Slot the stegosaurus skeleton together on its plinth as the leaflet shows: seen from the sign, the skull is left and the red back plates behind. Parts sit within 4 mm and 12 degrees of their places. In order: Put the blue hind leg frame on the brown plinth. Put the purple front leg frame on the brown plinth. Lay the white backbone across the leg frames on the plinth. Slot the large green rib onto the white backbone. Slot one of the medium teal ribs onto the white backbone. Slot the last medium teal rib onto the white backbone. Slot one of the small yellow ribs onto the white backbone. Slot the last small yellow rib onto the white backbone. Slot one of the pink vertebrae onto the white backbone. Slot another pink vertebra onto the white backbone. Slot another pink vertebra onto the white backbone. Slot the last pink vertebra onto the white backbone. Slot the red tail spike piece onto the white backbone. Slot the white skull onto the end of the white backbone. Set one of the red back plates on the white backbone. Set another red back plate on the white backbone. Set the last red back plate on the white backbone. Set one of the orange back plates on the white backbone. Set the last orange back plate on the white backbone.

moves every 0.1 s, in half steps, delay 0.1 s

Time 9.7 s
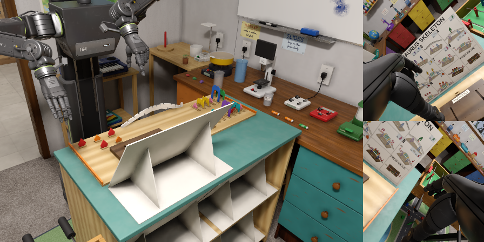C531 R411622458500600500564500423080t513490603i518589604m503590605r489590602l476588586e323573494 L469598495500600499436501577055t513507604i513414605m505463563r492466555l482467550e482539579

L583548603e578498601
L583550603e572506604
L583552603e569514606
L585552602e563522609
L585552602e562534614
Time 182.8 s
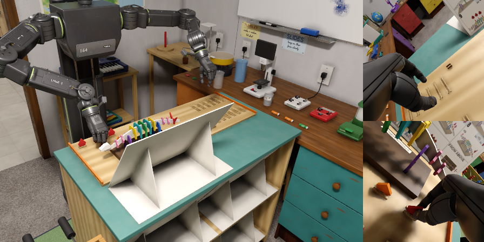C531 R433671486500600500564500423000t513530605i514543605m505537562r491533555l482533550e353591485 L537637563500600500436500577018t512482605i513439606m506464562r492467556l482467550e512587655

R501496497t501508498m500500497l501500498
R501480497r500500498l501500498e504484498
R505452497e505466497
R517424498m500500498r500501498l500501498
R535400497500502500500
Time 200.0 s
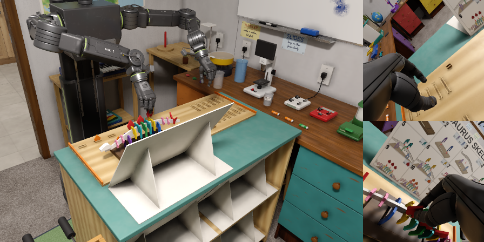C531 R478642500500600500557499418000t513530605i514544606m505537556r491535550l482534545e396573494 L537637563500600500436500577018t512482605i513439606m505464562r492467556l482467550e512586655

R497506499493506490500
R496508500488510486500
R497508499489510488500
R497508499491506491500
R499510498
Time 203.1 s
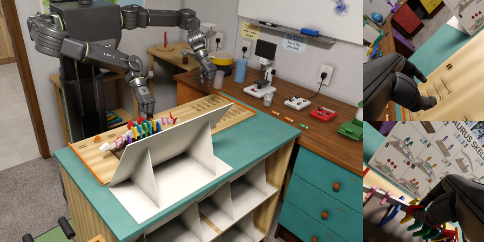C531 R478647500505600494556492418000t513530605i514544606m505537556r491535549l482534545e396576494 L537637563500600500436500577018t512482605i513439606m505464562r492467556l482467550e512586655

R501500497t500499500i500501500
Rt500499500
Rt500499499i499503500
R498496496t500498499i499505500
R495476496t500495500i498512500m500500501r500500501l500500501
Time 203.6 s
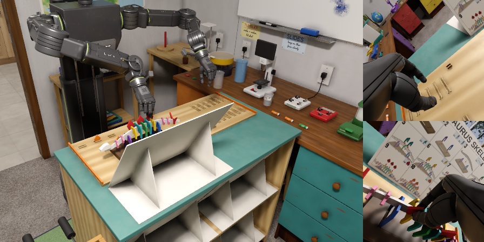C531 R478647500505600494556492418001t513527605i514544606m505537556r491535549l482534545e396576494 L537638563500600500436500577018t512482605i513439606m505464562r492467556l482467550e512586655

R488452495t500489500i498519499m500499504l500500502
R461440491501496502500t500489500i499516499r500500503l500500502e467454489
R430444488505494504500t500494500i500509500m500500502l500500502
R398478484506490506500t500499500m500500502
R380516481508490507500r500500502l500500501
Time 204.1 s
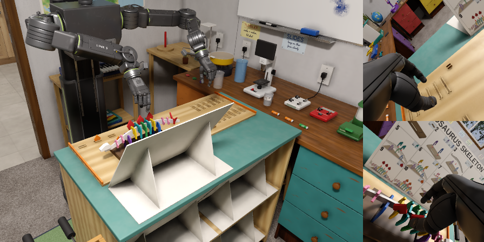C531 R469637499504600495559494419020t513516605i513562606m505537560r491535552l481534548e386569490 L537638563500600500436500577018t512482605i513439606m505464562r492467556l482467550e512586655

R382558480507490505500m500500502l500500501e409518470
R395588482507490505500e423536476
R416614488506492506500m500500501r500499501e456552485
R439624492505494504500l501500501e476564490
R460616494e497564495
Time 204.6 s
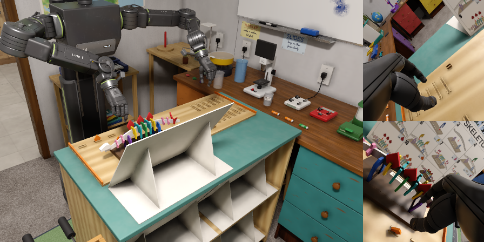C531 R450651497501600499563498423019t513517605i513562606m505536562r492535554l481534549e372574485 L537637563500600500436500577018t512482605i513439606m505464562r492467556l482467550e512586655

R477596494r500499501e507556501
R489562497l500499501
R495534498
hold
hold
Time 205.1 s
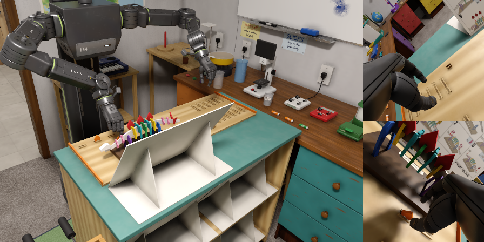C531 R446666497500600500564500423019t513517605i513562606m505536562r492534556l482533550e371584485 L537637563500600500436500577018t512482605i513439606m506464562r492467556l482467550e512586654

hold
hold
R501518497t500506500i500493500
R501534497500498500500
R501538497t500505500i500493500
R501534497t500505500i500493500
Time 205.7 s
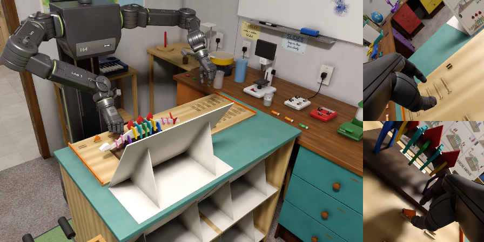C531 R446669497500600500565500424011t513522605i513556606m505536562r492534556l482533550e371586485 L537637563500600500436500577018t512482605i513439606m505464562r492467556l482467550e512586654

R500522496t500504500i501493500
R498514496t500505500i501493500
Rt500505500i501493500
Rt500505500i501493499
Rt500505500
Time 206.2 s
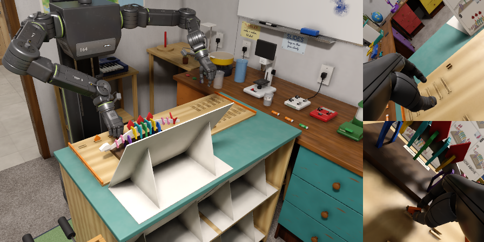C531 R446672496500600500565499424000t513529605i514545606m505536562r492534556l482533550e372589485 L537637563500600500436500577018t512482605i513439606m505464562r492467556l482467550e512586654

Rt500503499i500498499
Rt500506498i501494498m500500499r500500499l501500499
R501504497t500507497i501492497m500500497r500500497l501500498
Rt500506498
R501502497m500500497l500500498
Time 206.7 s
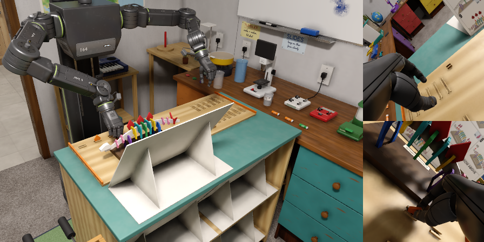C531 R446672496500600500565499424000t513530604i514544605m505536560r492533553l482533548e372589485 L537637563500600500436500577018t512482605i513439606m505464562r492467556l482467550e512586654

R499496498i501493498m500500497r500500498l500500498
R499486498t501506498r500500498
R501458497e501466497
R503426496m500501499r500501498l500501499e495448496
R508394493e489428497
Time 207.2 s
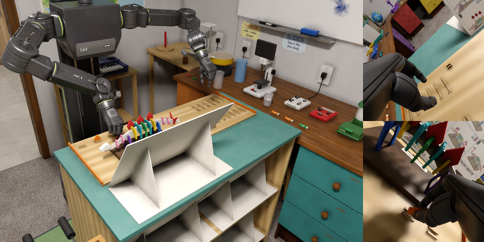C531 R446668496500600499565499424000t513530604i514543605m505537557r492533551l482533547e371587485 L537638563500600500436500577018t512482605i513439606m505464562r492467556l482467550e512586654

R515372490503502501500e492418502
R529366482501504502500e504416507
R547368474501506502500e518418513
R573386463500506500500e544436517
R593410454500508500500e563456520
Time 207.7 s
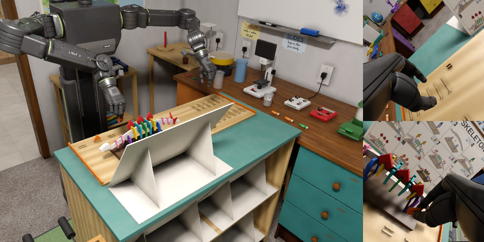C531 R453641493500600500563500422000t513530604i514543605m505537556r492534550l482534546e371569486 L537637563500600500436500577018t512482605i513439606m505464562r492467556l482467550e512586655

R597456452500510500500e578482522
R587500455e579506521
R562538467502506499500e568526516
R536558478e549534510
R515550490499502498500
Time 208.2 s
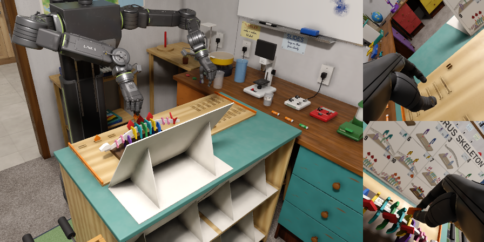C531 R469639485500600501559501419000t513530604i514543605m505537556r492534550l482534546e383570489 L537638563500600500436500577018t512482605i513439606m505464562r492467556l482467550e512586654

hold
hold
hold
hold
hold
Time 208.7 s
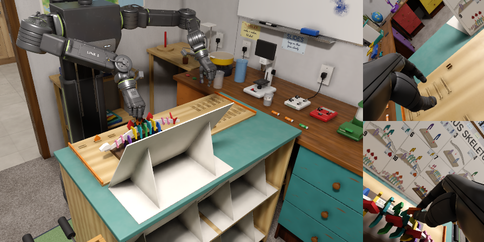C531 R469642485500600500559500419000t513530604i514543605m505537556r492534550l482534546e384572489 L537637563500600500436500577018t512482605i513439606m505464562r492467556l482467550e512586655

R500506496496502497500
R498508496491504491500
R499510498488504491500
R499512498
R499512498
R500512496
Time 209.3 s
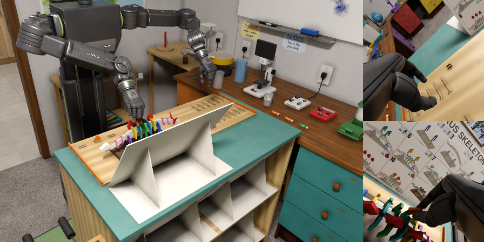C531 R469644485504600495557493418000t513530604i514543605m505537556r492534550l482534546e384573489 L537637563500600500436500577018t512482605i513439606m505464562r492467556l482467550e512586655

R500512496
R500512496
R499512498
R499512498
R499512498
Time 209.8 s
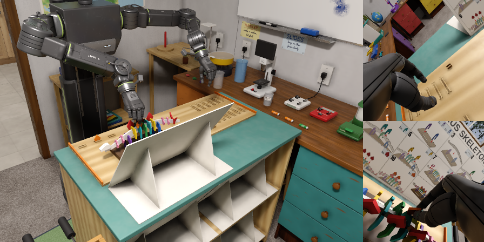C531 R469645484504600494557493418000t513530604i514543605m505537556r492534550l482534546e385574489 L537637563500600500436500577018t512482605i513439606m505464562r492467556l482467550e512586655

R501512497
hold
hold
hold
hold
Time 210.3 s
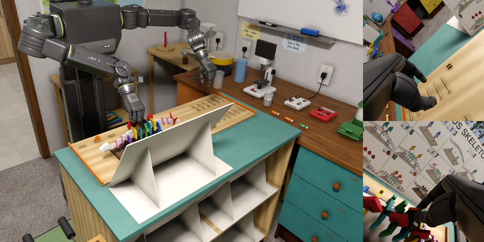C531 R469647485504600494557492418000t513530604i514543605m505537556r492534550l482534546e385575489 L537637563500600500436500577018t512482605i513439606m505464562r492467556l482467550e512586655

Rt501504499i501497499
Rt500499500i500501500
hold
Rt500498500i499501500
R498500496t500498500i499502500
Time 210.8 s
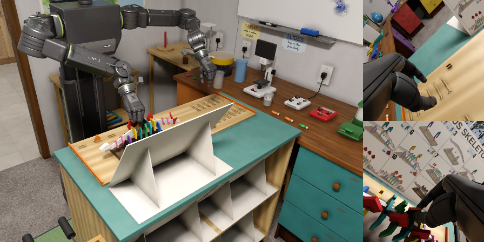C531 R469647485504600494557492418000t512528605i514545606m505537556r492534550l482534546e385575489 L537637563500600500436500577018t512482605i513439606m505464562r492467556l482467550e512586655

R498496496t500497500i500503500
R496476497t500492500i499511500m500499502r500500502l500500501
R491456500t500488500i499515500m500500502r500500503l500499502e495464503
R471448505501498502500i499513500r500500503l500499503e476460497
R445456512501496502500t500496500m500500502r500500503l501499502e454464491
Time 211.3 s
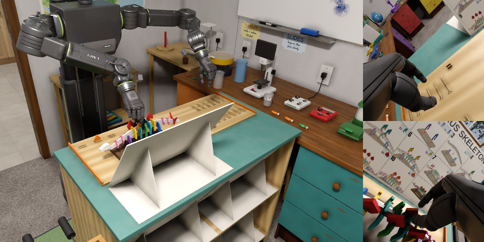C531 R468643485505600494557492418016t512518605i513557606m505537558r492534552l482533547e383571488 L537638563500600500436500577018t512482605i513439606m505464562r492467556l482467550e512586655

R415484519504494503500m500500502e432480484
R392514524505494504500t500501500r500500502l500500501e420492482
R381542528505494504500m500500502l500500501e415512482
R379558529505494504500e417522486
R384572529505494504500e424532489
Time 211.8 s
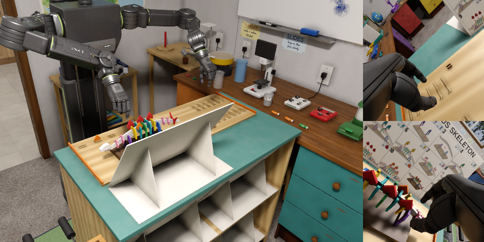C531 R450642490503600496560494420020t512517605i513562606m505537561r492534555l482533550e366571485 L537637563500600500436500577018t512482605i513439606m505464562r492467556l482467550e512586655

R387580527507494505500m500500501e428540493
R395588525507494505500m500500501
R403592523506494503500e431566499
R424586519504496503500e449566503
R448574512
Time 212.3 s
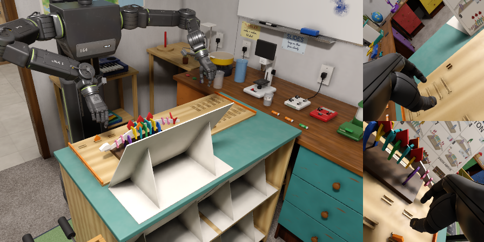C531 R430656495501600499563498422020t512517605i513562606m505537562r492534555l482533550e353579484 L537637563500600500436500577018t512482605i513439606m505464562r492467556l482467550e512586655

R472550506501498502500
hold
hold
hold
hold
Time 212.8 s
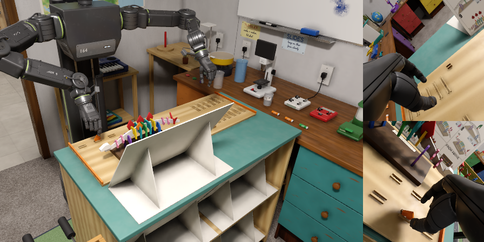C531 R424666498500600500564499423020t512517605i513562606m505537562r492534555l482533550e348586485 L537638563500600500436500577018t512482605i513439606m505464562r492467556l482467550e512587655

R500518496t500503500i500496500e505520502
R500534496t500506500i500494500e504534503
R500540496i500493500
R499534498t500505500i500493500
R499522498t500505500i500493500
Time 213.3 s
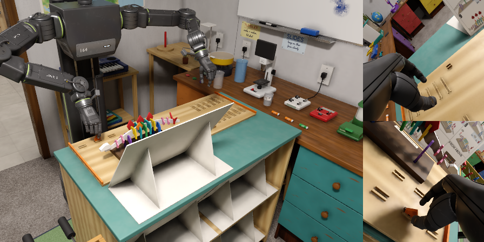C531 R424671497500600500564500423010t513523605i513554606m505537562r492534555l482533550e348591485 L537637563500600500436500577018t512482605i513439606m506464562r492467556l482467550e512586654

R499514498t500504500i501493500
Rt500505500i501493500
Rt500505500i501493500
Rt500505500i501494499
Rt500505500
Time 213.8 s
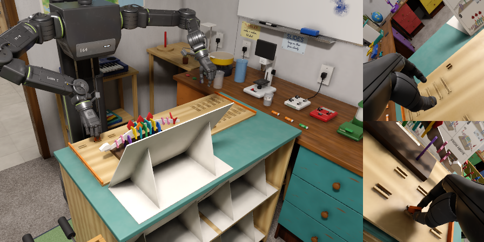C531 R424672498500600500564500423000t513529605i514546606m505537562r492534555l482533550e348592485 L537637563500600500436500577018t512482605i513439606m505464562r492467556l482467550e512586654

Rt500503499i500496499
Rt501508497i501493497m500500499r500500499l500500499
Ri501493498m500500497r500500497l501500498
Ri502492497
R501496497i501492497m500500497r500500498l501500498
